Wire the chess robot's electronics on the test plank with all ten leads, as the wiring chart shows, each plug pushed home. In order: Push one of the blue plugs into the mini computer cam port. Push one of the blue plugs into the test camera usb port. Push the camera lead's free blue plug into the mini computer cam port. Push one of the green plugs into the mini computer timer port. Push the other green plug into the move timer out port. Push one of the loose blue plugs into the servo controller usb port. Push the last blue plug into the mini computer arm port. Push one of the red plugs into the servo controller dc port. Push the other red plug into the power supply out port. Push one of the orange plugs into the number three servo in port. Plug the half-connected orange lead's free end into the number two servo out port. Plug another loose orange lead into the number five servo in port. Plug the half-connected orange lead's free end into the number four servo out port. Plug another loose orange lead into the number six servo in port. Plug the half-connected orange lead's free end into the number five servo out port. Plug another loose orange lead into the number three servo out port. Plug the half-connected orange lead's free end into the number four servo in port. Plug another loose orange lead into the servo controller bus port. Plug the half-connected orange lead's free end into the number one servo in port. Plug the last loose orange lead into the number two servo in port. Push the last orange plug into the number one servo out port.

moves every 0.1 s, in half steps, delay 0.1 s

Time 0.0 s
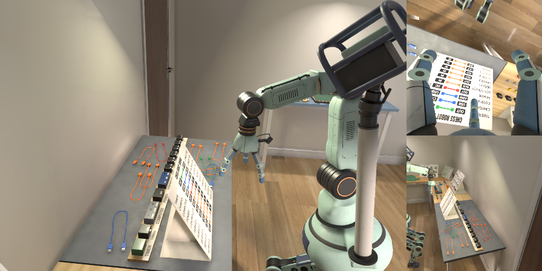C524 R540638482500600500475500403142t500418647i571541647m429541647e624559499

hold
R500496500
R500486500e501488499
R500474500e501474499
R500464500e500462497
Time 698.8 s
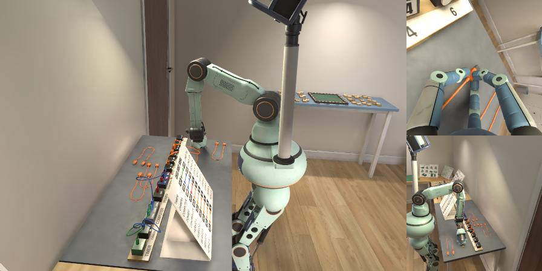C524 R502705668509566575593467518008t500483646i503502644m488508646e499577617

Rt500504498m505496497
Rt500505498i497498498m506495496
Rt500506497i496497497m507494495
Ri495497497m508494495
hold
hold
Ri496497498m507494496
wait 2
R498474500497500503500
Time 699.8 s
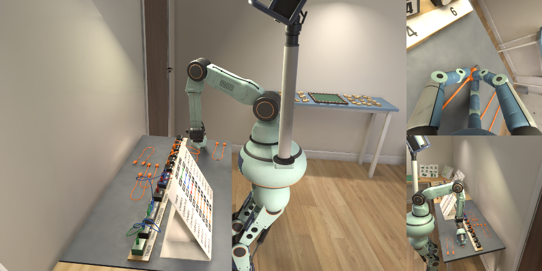C524 R502705668509566575593467518007t500483646i504502644m488508646e499577617

R494448501491498506500
R482442504474488510500i498499499m506494496
R470452505456478512500t500504498i501500500m504495497
R463462507447470510500i499500500m505494497
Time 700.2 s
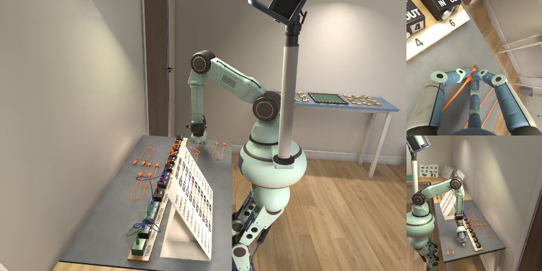C524 R499695668501576566593475528007t500484646i503501644m488508646e510559620

R459474508446466508500t500505498i498499499m506493496
R459480508450460505500t500506497m507493495
R459480508453454503500
R463482507458450497500
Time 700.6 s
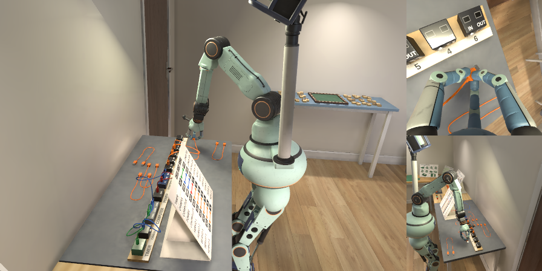C524 R491690668484593532582495557007t500483645i503501644m488508646e522550627

R463482509462446494500m507493496
R465484508467446489500
R463484507471444488500
R466486506476444485500
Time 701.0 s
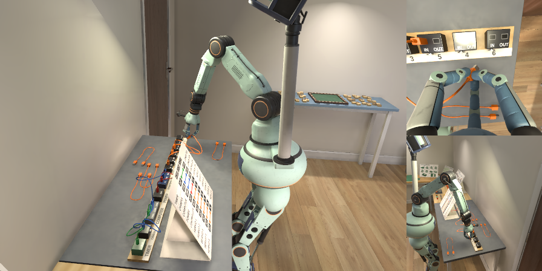C524 R483686668484599500553509584007t500483645i503501644m488508646e524553633

R466488506479442482500
R466488504483442479500t500505498i499500500m506493497
R466488504486444475500t500506498m507493496
R464488502489446472500t500506497i498499499m507492495
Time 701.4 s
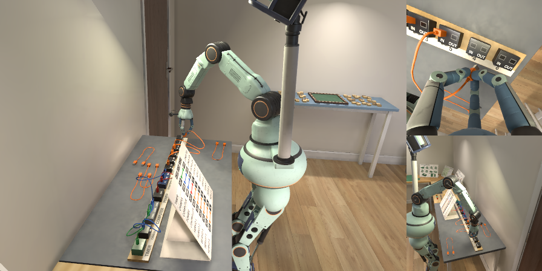C524 R476683669502598483515517597007t500483645i503501644m488508646e517563635

R461488501493446469500
R459486501497448468500
R457488500498452466500
R457500500503458467500
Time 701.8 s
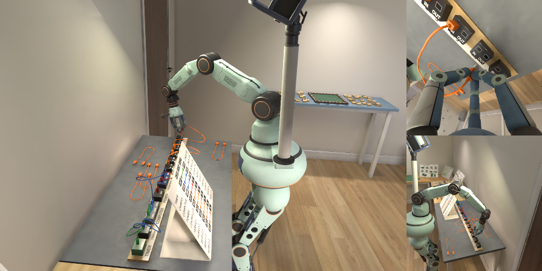C524 R469680669532594485481522596007t500483645i503501644m488508646e506580632

R463518500503466470500
R479538499502480481500
R493550497502492489500
R500536500t500506498i500501500m505493496
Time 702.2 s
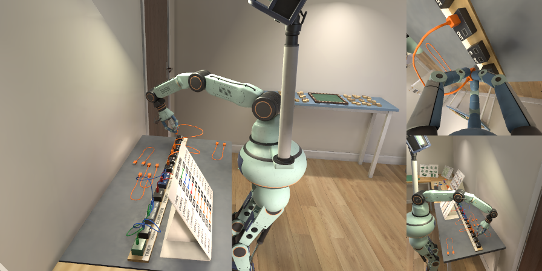C524 R463684670551586495466526590007t500483645i503501644m488508646e499600630

R500514500500500500500t500504498i501501500m504494497
hold
hold
Rt500505498
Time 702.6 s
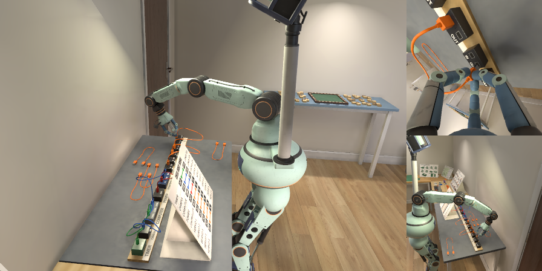C524 R463687670551586495466526590008t500483645i503502644m488508646e499602630

hold
Rt500503499i501501501m502496498
hold
hold
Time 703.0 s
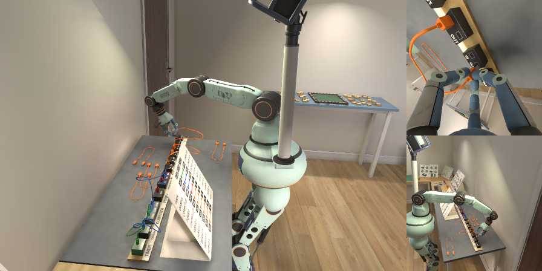C524 R463687670551586495466526590008t500483645i504502645m487508646e499602630

Ri499500499
hold
hold
R500506502502502489500
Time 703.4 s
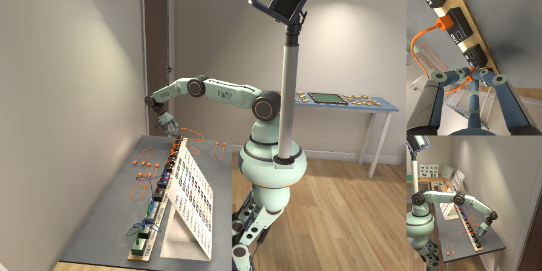C524 R463687670551586495466526590008t500483645i504502644m487508646e499602630

R501512504503504479500
R502512501502504483500i499499500
R503506497500502492500t500504498i498498499m504495497e507578496
R503500497t500503499i500499500m502496499
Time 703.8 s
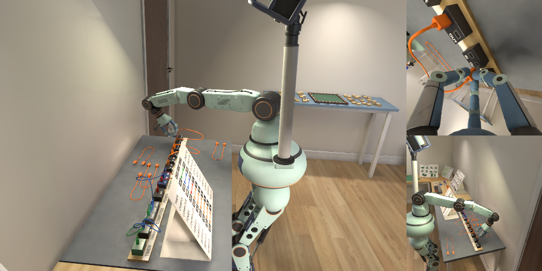C524 R463689670559580495471528591008t500483645i503502644m487508646e499622629

Rm503495498e502516500
Rt500504499i499500500m504495498
Rt500503499i501501500m502496498
hold
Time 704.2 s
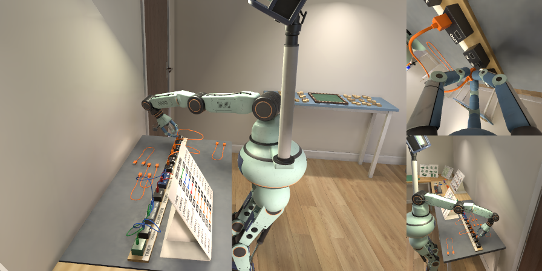C524 R464689670560580494471528591008t500483646i503502644m487508646e500625629

Ri501500500
hold
Ri499500500
hold
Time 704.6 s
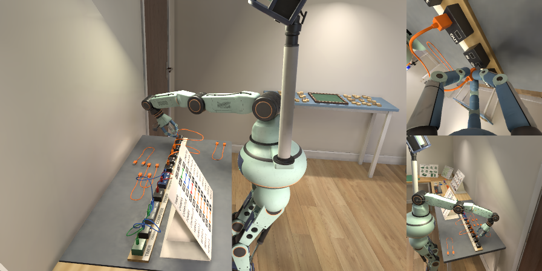C524 R464689670560580494471528591009t500483646i504502644m487508646e500624629

R501500498e494474501 B500499500
R501500494e492456500 B500497500
R499498488m503496499 B501495500
R499500486m503497499 B501493499
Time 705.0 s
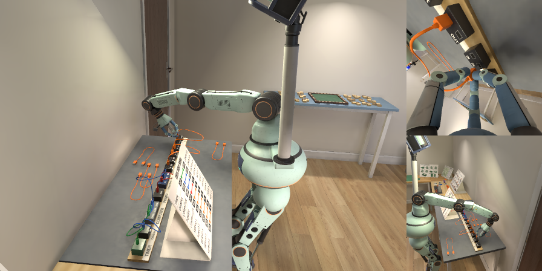C524 R464689669560580495471528591008t500483646i503502644m487508646e498617630

R500502482 B501491499
R501500477 B501489499
R500498475i500499500m503496498 B502487499
R499498471 B502486499
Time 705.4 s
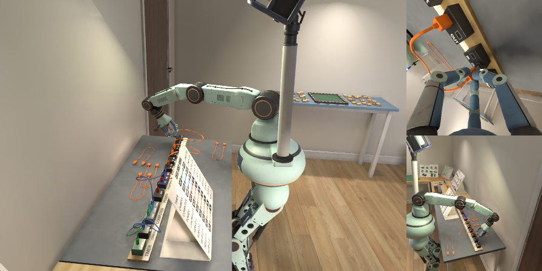C524 R464689670560580495471528591008t500483646i503502644m487508646e497609633

R499500469 B502486499
R500500467 B502485499
R500498467 B502485499
R500500467 B502484499
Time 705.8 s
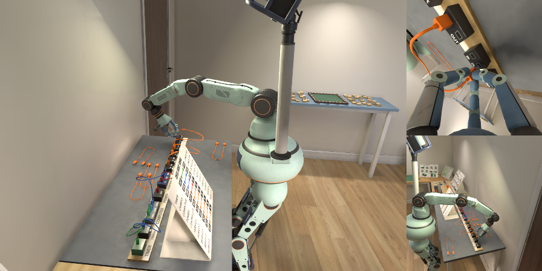C524 R464689669560580494471528592008t500483646i503502644m487508646e495602636

R500500467 B502484499
R500498467 B502484499
R499498469 B502486499
R499500471 B501487499
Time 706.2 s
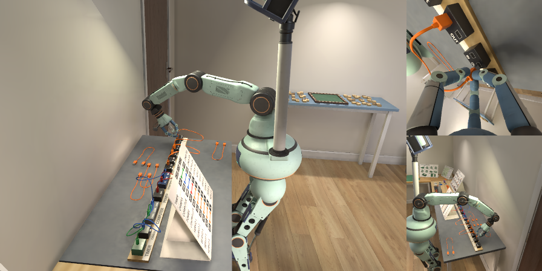C524 R464689670560580494472528592008t500483646i503502644m487508646e494597640

R500500473 B501488499
R501500477500498500500 B501489499
R500500482 B502490499
R500498484 B501492500
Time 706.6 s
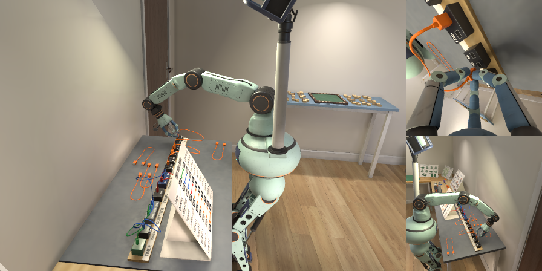C524 R464689670560580494471528591008t500483646i503502644m487508646e494594642

R499498488 B501495500
R500500492 B500497500
hold
hold
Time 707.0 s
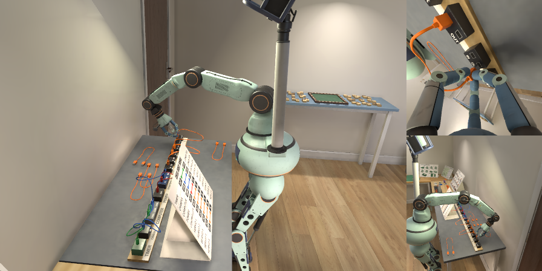C524 R464689670560580494471528591008t500483646i503502644m487508646e493593643

hold
R499502502497502495500
R499506504493504489500
R499508502494502491500
R500506500m502497499
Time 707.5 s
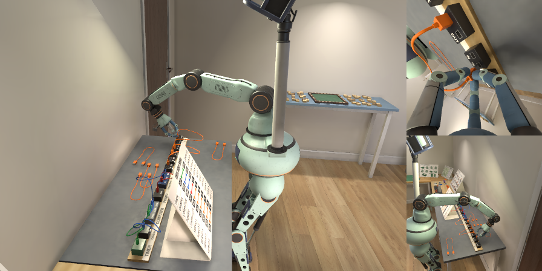C524 R464690670564577491474532591008t500483646i503502644m487508646e493600644

R500504500
R500504500
R500506500m503497498
hold
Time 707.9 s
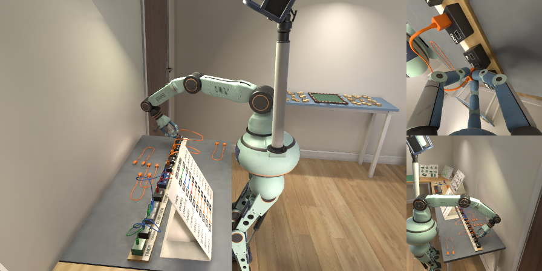C524 R464691670564576491474533591008t500483646i503502644m487508646e493601644

R502504500
hold
R500502500
Rt500504498i498499499m504496498
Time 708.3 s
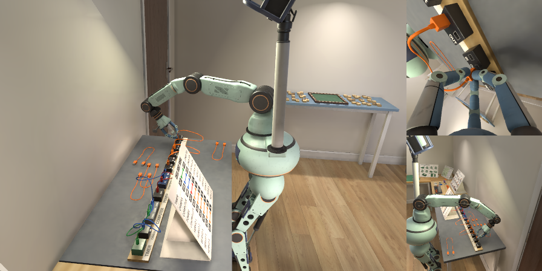C524 R464691670564576491474533591008t500483646i503502644m487508646e493602644

Rm505496497
Rt500505498i497498498m506495497
Ri498499499m505496498
Ri497499498
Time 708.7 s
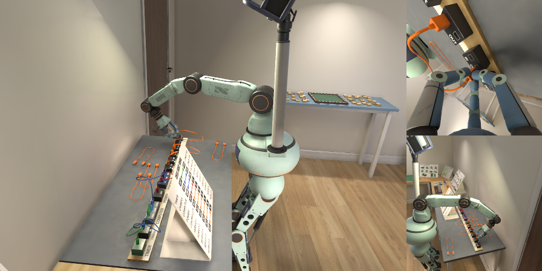C524 R464691670564576491474533591008t500483645i503501644m487508646e493602644

R502502500500500502500t500508497i493496496m510493495
R502504500t500511495i489494493m514491492
R502506500499500504500t500512494i488493491m516490490
R502510500499500506500t500513493i487492490m517489489
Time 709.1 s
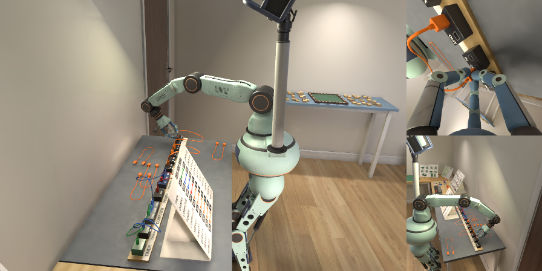C524 R464692670563577491473533591006t500484645i502501643m488508646e493600644

R504510501
R504510501
R502508500
hold
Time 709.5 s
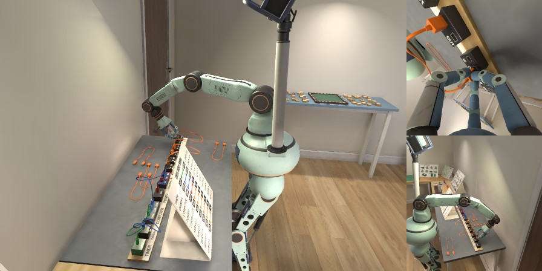C524 R464693670561579491473532591005t500484645i501501643m488508646e493599645

R504506499
hold
hold
R500500500i489493492m517490490
hold
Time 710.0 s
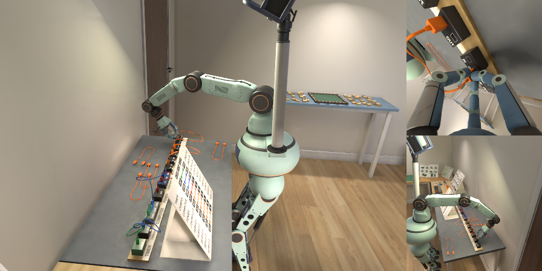C524 R464693670561579491473532591005t500484645i501501643m488508646e493599645

hold
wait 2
R500500500
hold
hold
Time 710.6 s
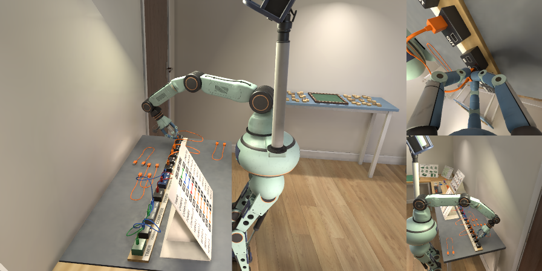C524 R464692670561579491472532591005t500484645i501500643m488508646e493599645

hold
Rt500508496i493496495m510493494
R504504499t500501499i499499499m502499499
R504506499t500498500i502501500m499501500
Rt500496500i504502501m497502500
hold
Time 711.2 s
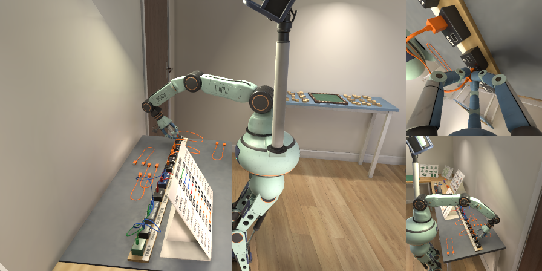C524 R464693670561578491473532591008t500482645i502501642m487509646e493600645

hold
Rt500501500i508505501m498500500
Rt500501501i511506502
R500498502500500502500t500500501i510506502m498500500
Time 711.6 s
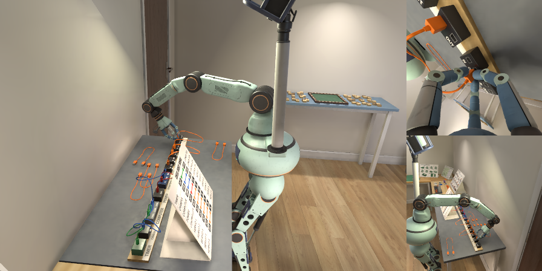C524 R464693670561578491473532591015t500480645i508504644m484510646e493600645

R502492501502500508500t500499501i507505502
R504484499502500518500
R506476499504498532500
R508474498505496546500i502501501
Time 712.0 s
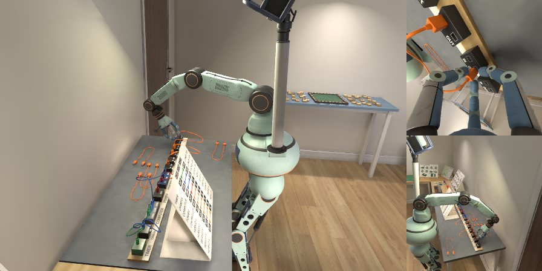C524 R464691670554584492470528591023t500480646i516510646m483510646e496585644

R512476497505496556500
R514482497506498560500
R516486496506498558500
R514490497506498548500
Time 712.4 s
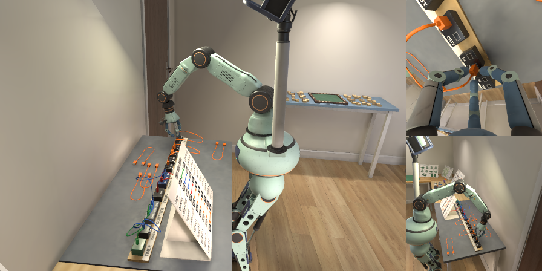C524 R466687669515599498460508591025t500480646i518510647m482510646e508559643

R506496501502498524500
R500500502
R498502500500500500500
hold
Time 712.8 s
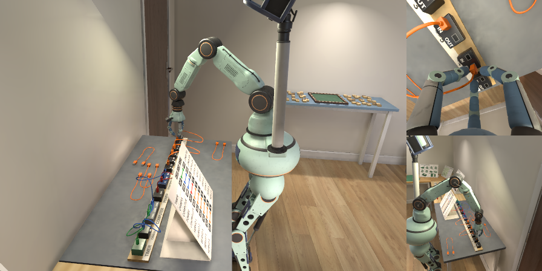C524 R466687670499600499458500591025t500480646i518510647m482510646e511555643

hold
Rt500504500i496497500m503498500
R500500502
Rt500504500i496497500m503498500
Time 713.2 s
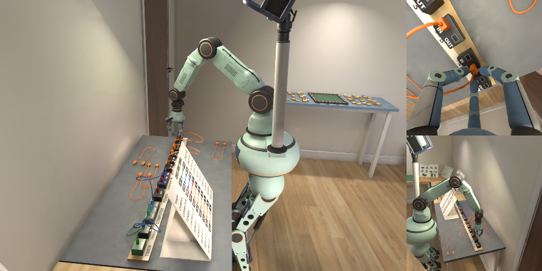C524 R466687669499600500458500591021t500482646i516509647m484509646e511555643

Rt500504500i495498500m503498500
R500502500t500504500i496498500m503498500
R500506500t500504500m504498500
R500508500t500501500i498499499m501500500
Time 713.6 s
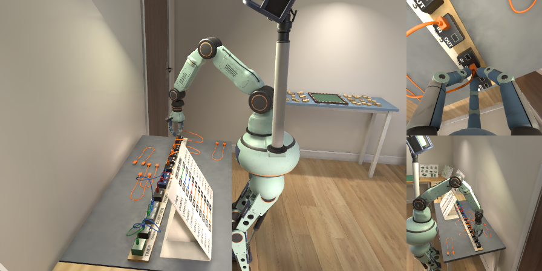C524 R466687670499600500458500591011t500487646i511507647m487507646e511555643

R500510500t500504498i493496496m505497497
R500512500t500501500i498499499m501500500
R500512500t500504498i495497497m505497497
R500514500t500507497i492495496m510494495
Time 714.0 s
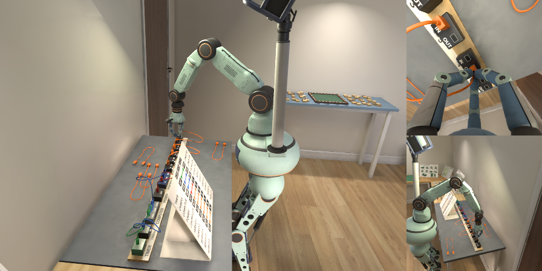C524 R467688670499600500458500591005t500489645i507504645m489507646e510556643

R500518500t500509496i490494494m513492493
R498518500m512492493
R498514500
R498512500500500502500
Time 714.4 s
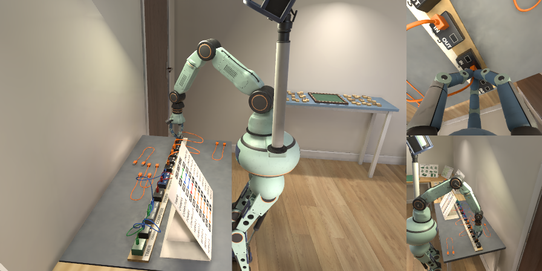C524 R467690670500600499458500591004t500490645i506503644m490507645e510557644

hold
hold
hold
R498502500
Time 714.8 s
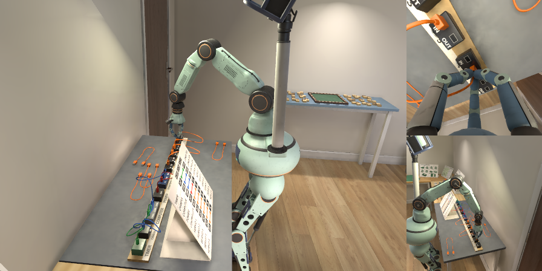C524 R467690670499600500458500591004t500490645i506503644m490507645e510557644

R498494500t500504497i495497496m508495495
R500484500t500495500i505503500m499500499
R500474500t500488501i512507502m492504501
R500466500t500487502i514508503m489506502
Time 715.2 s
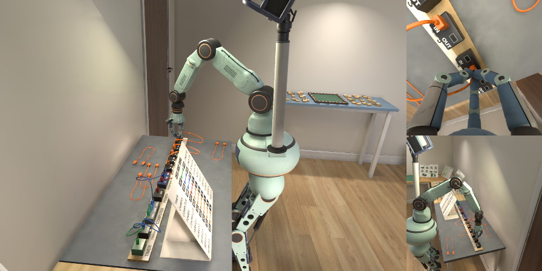C524 R467688670499600500458500591005t500488645i507504643m491506644e511555643

R500464500m491505502
R500452500t500497500i505503501
R500444500
R500446500
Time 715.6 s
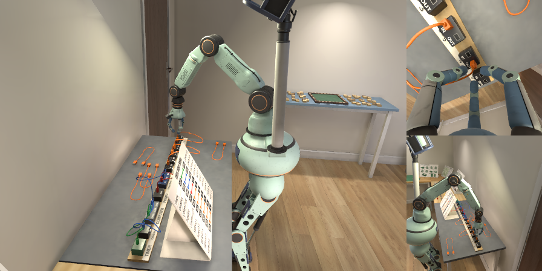C524 R466678670498600500458499591029t500477646i519511646m481511646e515548640

R500456500
R502474500
hold
R500500500
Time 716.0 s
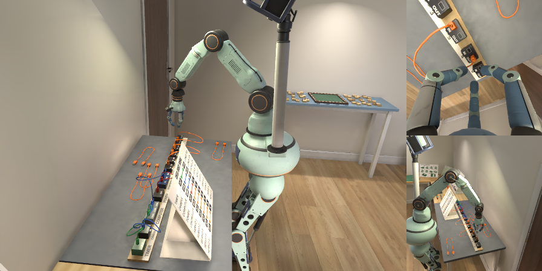C524 R467670670498600500458500591029t500477646i520511646m480511646e518545639

hold
R500496500i499500500m501499500
R500472500i500500501m501500500
R498450500i500500501m501500500
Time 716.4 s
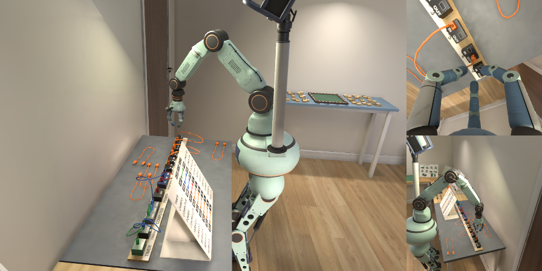C524 R467670670499600500458500591029t500477646i519511646m481511646e519544638

R500462500i501500500m499500500
R500486500i500500499m499500500
hold
hold
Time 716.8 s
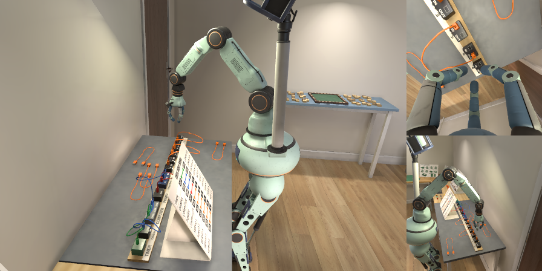C524 R467663670499600500458500591029t500477646i520511646m480511646e521541637

hold
B497499499
B493499499
R502500501 B493499499
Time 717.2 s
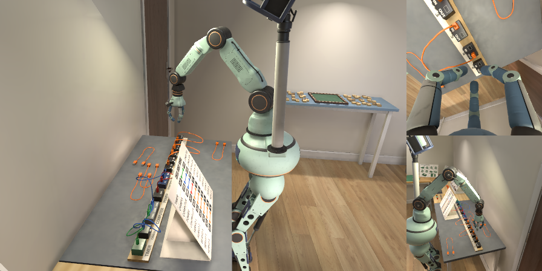C524 R468663670499600500458500591029t500477646i520511646m480511647e523541637

hold
hold
hold
hold
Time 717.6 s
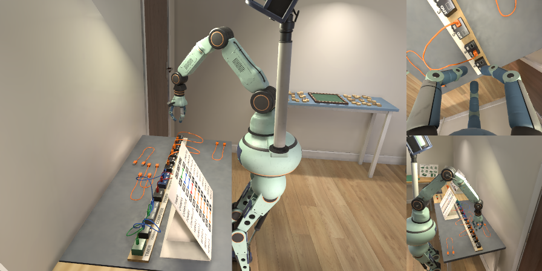C524 R469663670499600500458500591029t500477646i520511646m480511647e524541637

hold
hold
hold
R502502501500502500500
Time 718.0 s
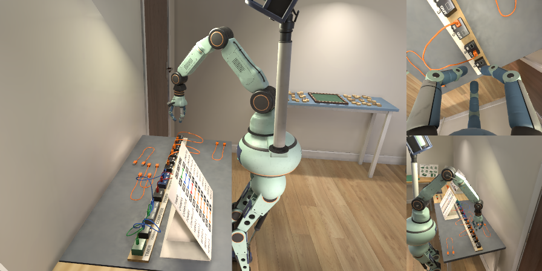C524 R469663670499600500458500591029t500477646i520511646m480511647e524541637

R521510503499518504500
R544520504498536509500
R557526506499550515500
R562528507500560518500
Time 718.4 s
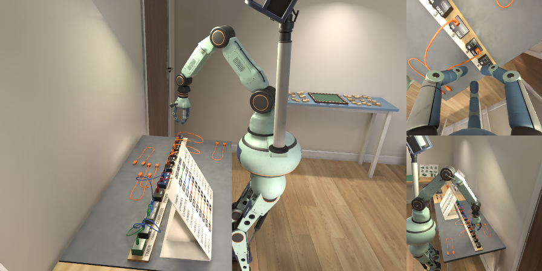C524 R477667671492600500481499598029t500477646i520511646m480511647e527539639

R559526506503566520500
R555524505506566517500
R554524503510566516500
R552524504512566516500
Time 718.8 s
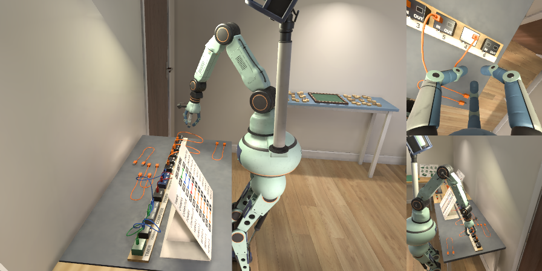C524 R489673673481597511531496595029t500477646i520511646m480511647e532536639

R552524502516564515500
R554528503519562512500
R561532504525562510500
R563532503531560507500
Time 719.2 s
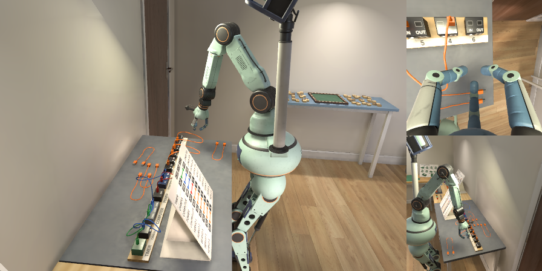C524 R500678674481592533572490569029t500477646i520511646m480511647e529537638

R566534502538556505500
R571538505546552501500
R576546506548544494500
R573554505547534490500
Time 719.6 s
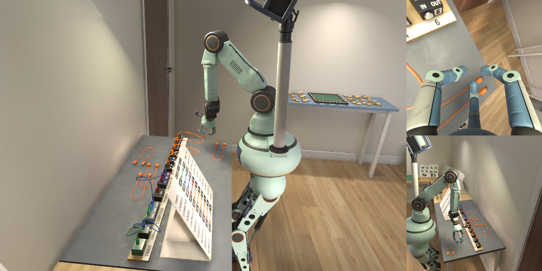C524 R516686676499577564592476530029t500477646i520511646m480511647e513551636

R550558502534520489500
R520556499518508491500
R504536499
hold
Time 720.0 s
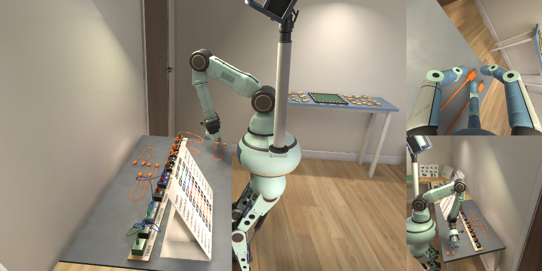C524 R523696677510565575593467517029t500477646i520511646m480511647e499571634

hold
R500502500
R500502500
hold
